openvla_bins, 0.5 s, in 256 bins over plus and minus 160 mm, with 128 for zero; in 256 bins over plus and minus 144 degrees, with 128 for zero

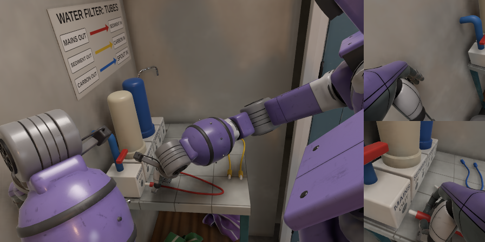R -82 211 756, -32 85 41, 16 -37 91, 3, tips 18 33 107, 19 58 108, 6 45 63, -10 43 56. L -223 171 438, 10 87 47, 84 18 -52, 96, tips 15 12 123, 21 -106 124, 4 -106 125, -13 -107 122. Base. Camera 555, -10 -87 -48

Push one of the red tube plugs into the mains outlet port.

125 128 130 128 128 128 0 128 128 128 128 128 128 128 128 128 128 128 128 128 128 128 128 128 128 255 128 128 128 128 128 128 128 128 128 128 128 128 128 128 128
